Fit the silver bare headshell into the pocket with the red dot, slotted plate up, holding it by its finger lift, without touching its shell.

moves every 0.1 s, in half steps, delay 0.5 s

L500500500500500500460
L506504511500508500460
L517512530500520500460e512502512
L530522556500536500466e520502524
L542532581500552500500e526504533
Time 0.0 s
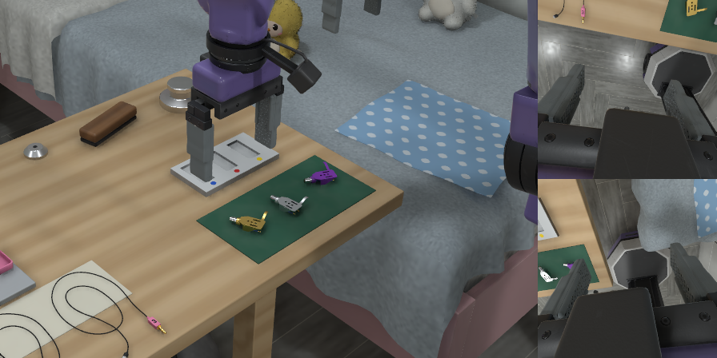C536 R537663582500600500570500571094e621607585 L493654467500600500570500571094e571568468

L553542599500566500500e528506536
L559550612500576500500e527506531
L562558617500582500500e518506526
L562564617500584500500e504506521
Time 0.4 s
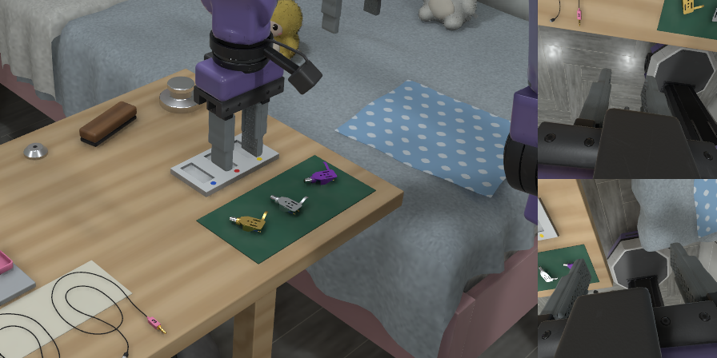C536 R537663582500600500570500571094e621607585 L494655470500600500575500567024e572568468

L562574615502584498500e490508521
L559580610502584498500
L555588601502582498500
L547592588502578500500
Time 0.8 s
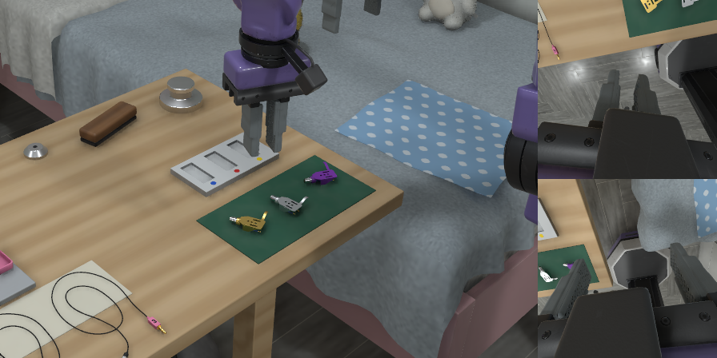C536 R537663582500600500570500571094e621607585 L503663487500600499594500534020e576569474

L536592570502568500500
L526586549502558500500
L517572530502546500500
L509556516502534500500
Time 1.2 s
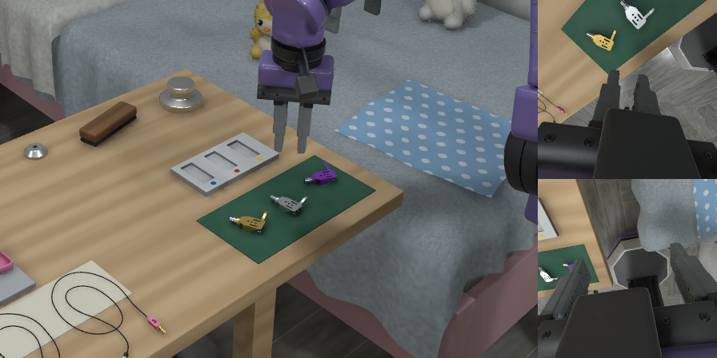C536 R537663582500600500570500571094e621607585 L513675506500600499599500485020e576571478

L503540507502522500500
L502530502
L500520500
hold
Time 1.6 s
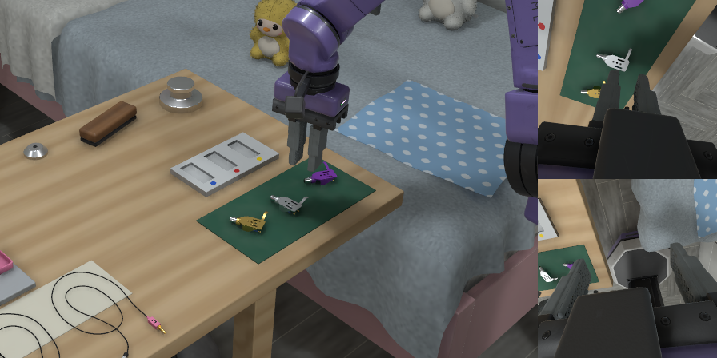C536 R537663582500600500570500571094e621607585 L519690517500600499586500449020e568575484

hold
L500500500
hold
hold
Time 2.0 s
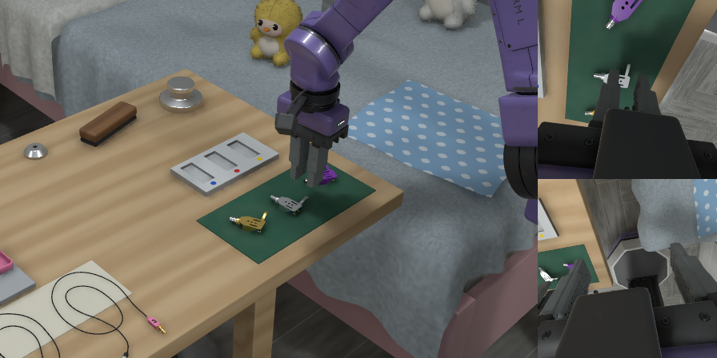C536 R537663582500600500570500571094e621607585 L519697518500600500579500438020e562577486

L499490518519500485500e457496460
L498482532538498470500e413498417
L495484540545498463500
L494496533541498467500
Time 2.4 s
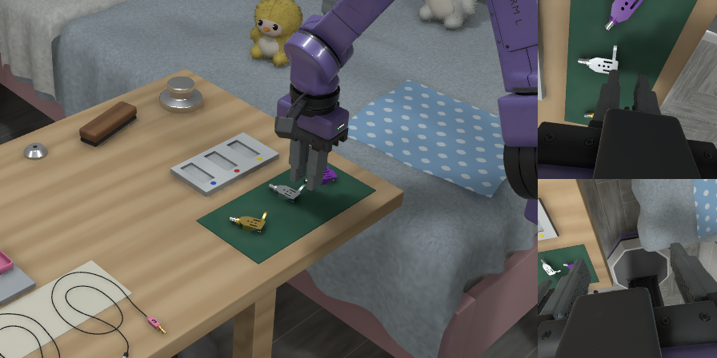C536 R537663582500600500570500571094e621607585 L519698518500600500579500438020e562578487

L496506524526500478500
L499512514
L501510506
hold
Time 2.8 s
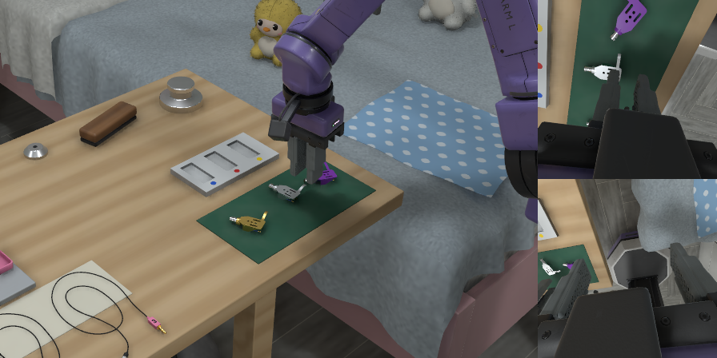C536 R538663583500600500570500571094e621607585 L519696522509599512579500439020e556577481

hold
hold
hold
L502500500
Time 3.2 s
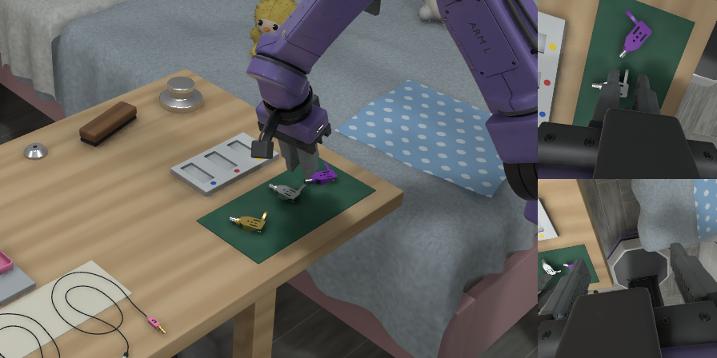C536 R537663582500600500570500571094e621607585 L519697526521594527579499439020e542581470

hold
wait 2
L502500500
hold
hold
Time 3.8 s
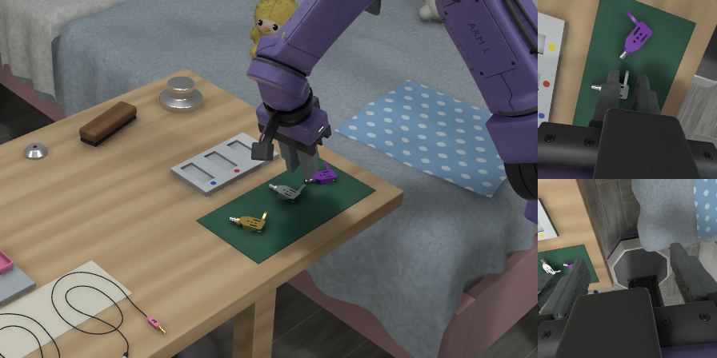C536 R537663582500600500570500571094e621607585 L519698526521594527579500439020e542581470

L504508503500498500500
L507518507
L507528507
L505530507
L502528502
L502526500
L500520500
L500514500
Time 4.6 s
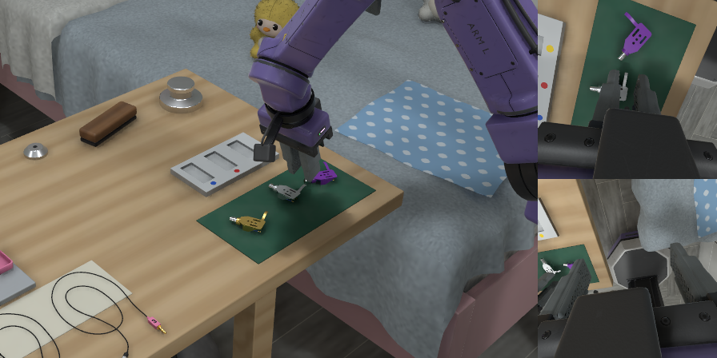C536 R537663582500600500570500571094e621607585 L519699526521594527580500439020e541582471

L500508500
hold
hold
hold
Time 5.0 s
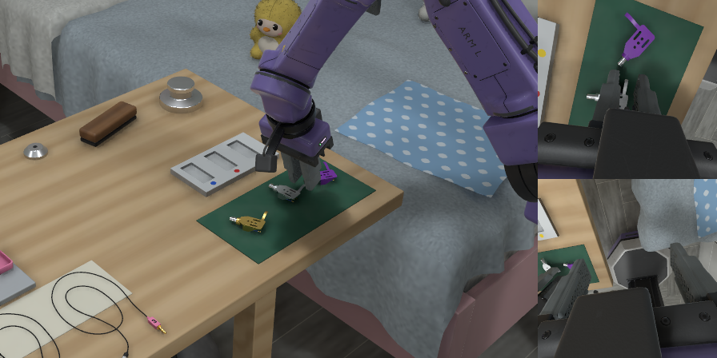C536 R537663582500600500570500571094e621607585 L520704527521594527580500439020e539584473

L500500500500500500480
hold
hold
hold
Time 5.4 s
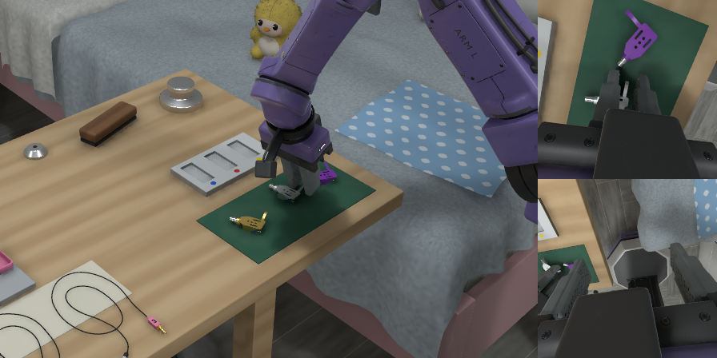C536 R537663582500600500570500571094e621607585 L520706527521594527580500439020e537586473

hold
hold
L500492500
L498482500
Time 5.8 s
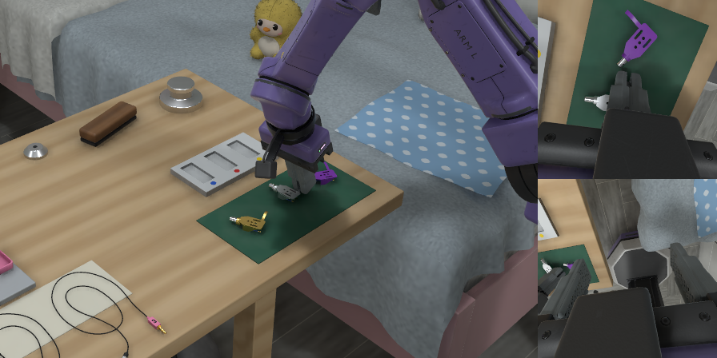C536 R537663582500600500570500571094e621607585 L520706527521594527580500439004e537586473

L489466506500502500500
L475456516500504500500
L447454537500508500500e505502517
L421458555500510500500
L403470566498512500500
L398480567498512500500
L410494559500510500500
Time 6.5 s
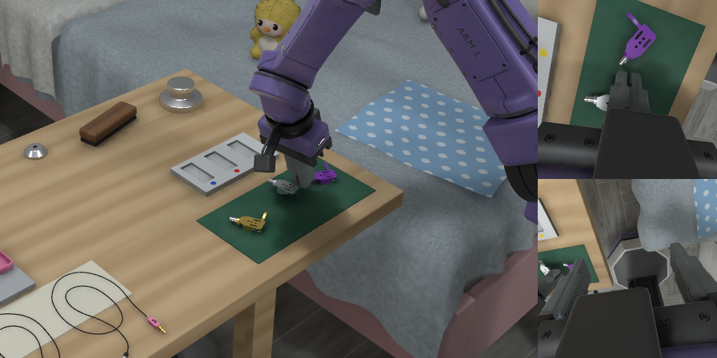C536 R537663582500600500570500571094e621607585 L519703527521594527579500439004e539584473

L431502546
L458510529502504500500
L479512515
L493510505
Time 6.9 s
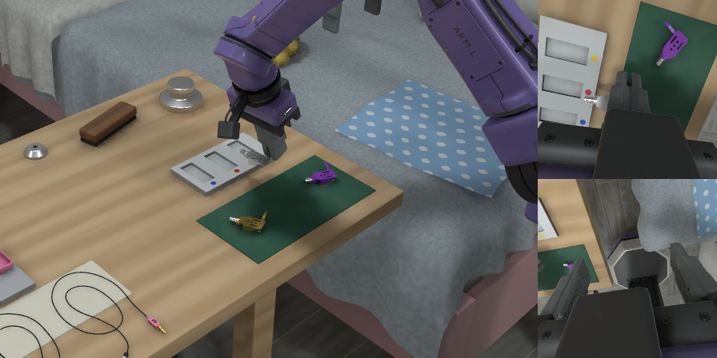C536 R537663582500600500570500571094e621607585 L506696536523594525575499434004e538587477

hold
hold
hold
L506506503
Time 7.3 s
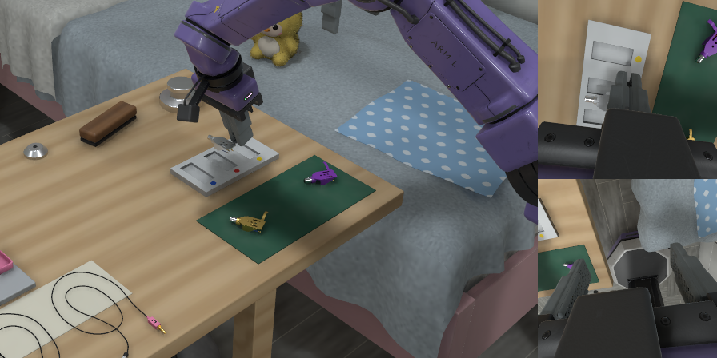C536 R537663582500600500570500571094e621607585 L495697543525594524573498431004e531596482

L509512506498502502500
L511520506
L508524503
L504524501
L500522498
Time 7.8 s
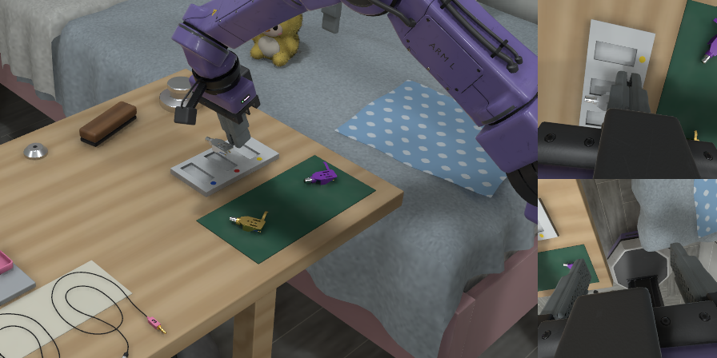C536 R537663582500600500570500571094e621607585 L494698543524594524573499431004e531598483

L500518500
L500516500
L500514500
L500512500
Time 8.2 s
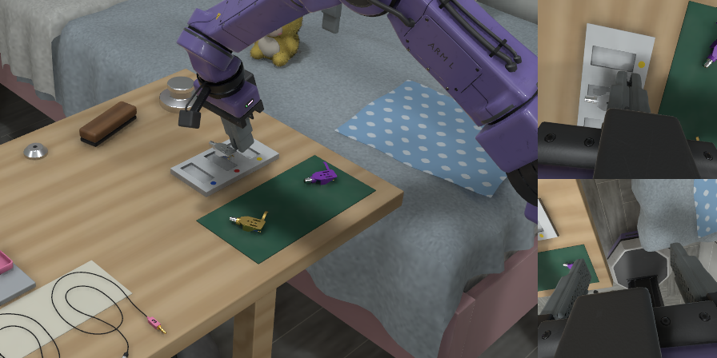C536 R537663582500600500570500571094e621607585 L496701544524594523572499431004e531599484

L500508500
L500506500
hold
hold
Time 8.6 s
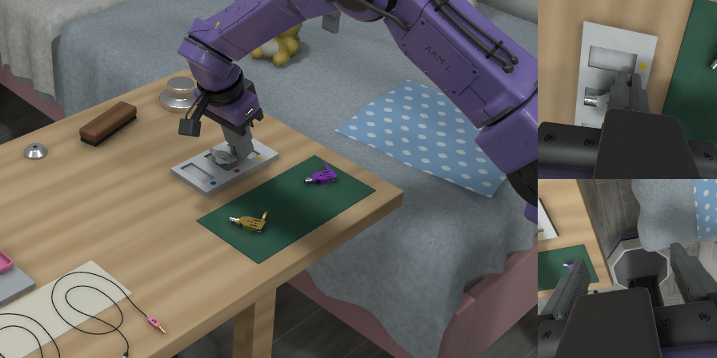C536 R537663582500600500570500571094e621607585 L496704544524594523572499430004e530601485

L500502500500500500526
hold
hold
L500498500
L500496500
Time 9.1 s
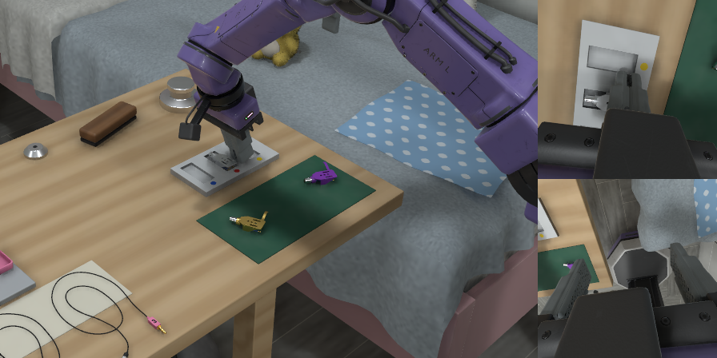C536 R537663582500600500570500571094e621607585 L496705544524594523572499431004e529601485

L497486495
L494470491e509484494
L489444482e515468484
L491422474
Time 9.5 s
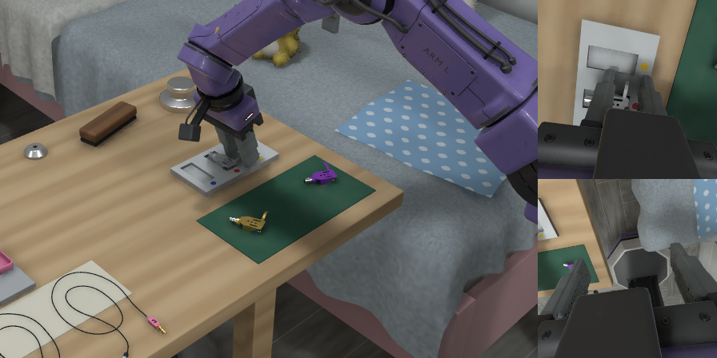C536 R537663582500600500570500571094e621607585 L496706544524594523572499431030e529602485

L494410464
L502410456
L511428453
L516446458
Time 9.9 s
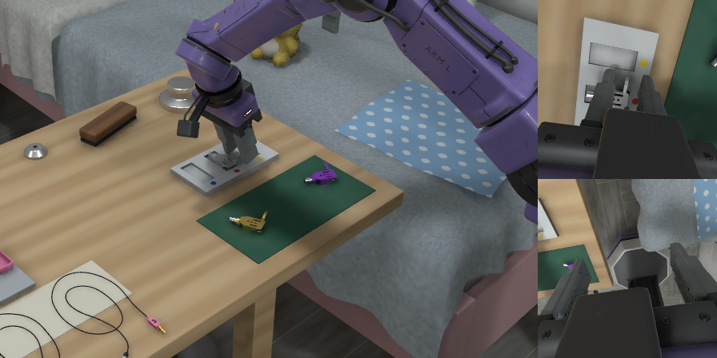C536 R537663582500600500570500571094e621607585 L495703543524594523572499431030e530600485

L515470472
L509486485
hold
hold
